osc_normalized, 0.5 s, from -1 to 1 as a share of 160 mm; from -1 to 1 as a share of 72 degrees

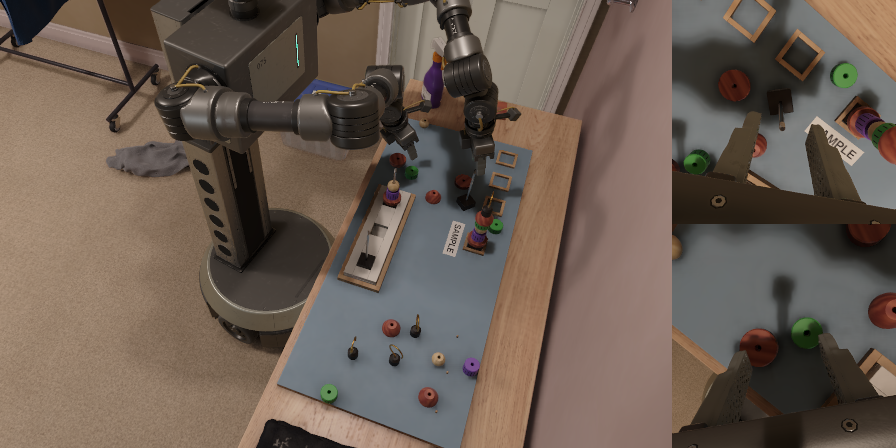R 429 147 113, 18 32 -93, 87 -50 0, 58. L 632 129 181, 14 10 -98, 57 -82 -1, 40. Camera 825 -878 1236, -31 51 -81, 86 52 0

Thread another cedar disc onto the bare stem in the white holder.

[-0.150, 0.121, -0.227, 0.032, -0.019, -0.058, -0.05, 0.000, 0.000, 0.000, 0.000, 0.000, 0.000, 0.28]
